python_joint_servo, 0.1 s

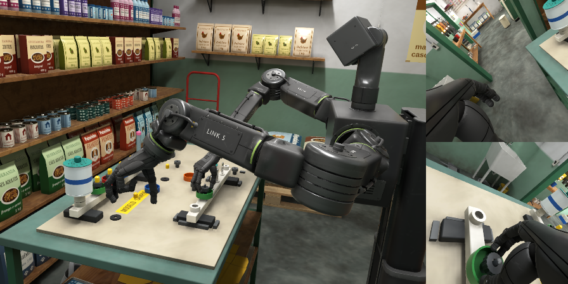R joints 112 35 -131 111 73 -26 39, 499 -67 102, -2 -1 -100, 66 75 -2, 36, tips 13 15 104, 20 63 106, 5 63 105, -8 34 54, -18 33 50. L joints 126 76 -116 104 77 -68 41, 529 409 265, 0 0 -100, -98 -21 0, 69, tips 13 2 105, 20 -80 105, 5 -80 105, -8 -33 55, -18 -33 50. Torso joints 752. Base. Camera 207 1061 598, 23 -93 -28, -97 -25 5
right.servo_j([1.948, 0.605, -2.282, 1.939, 1.267, -0.449, 0.678])
right.gripper.move(0.036)
right.move_thumb(0.013, 0.015, 0.104)
right.move_index(0.020, 0.063, 0.106)
right.move_middle(0.005, 0.063, 0.105)
right.move_ring(-0.008, 0.034, 0.054)
right.move_little(-0.018, 0.033, 0.050)
left.servo_j([2.206, 1.333, -2.023, 1.810, 1.338, -1.189, 0.718])
left.gripper.move(0.069)
left.move_thumb(0.013, 0.002, 0.105)
left.move_index(0.020, -0.080, 0.105)
left.move_middle(0.005, -0.080, 0.105)
left.move_ring(-0.008, -0.033, 0.055)
left.move_little(-0.018, -0.033, 0.050)
torso.move(0.752)
base.move(0.000, 0.000, 0.000)

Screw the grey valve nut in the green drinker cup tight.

right.servo_j([1.829, 0.661, -2.142, 1.808, 1.865, -0.494, -0.277])
right.move_middle(0.005, 0.064, 0.105)
right.move_ring(-0.008, 0.034, 0.055)
right.move_little(-0.018, 0.033, 0.049)
left.servo_j([2.206, 1.332, -2.024, 1.810, 1.337, -1.189, 0.720])
left.move_thumb(0.013, 0.001, 0.105)
left.move_ring(-0.008, -0.034, 0.055)
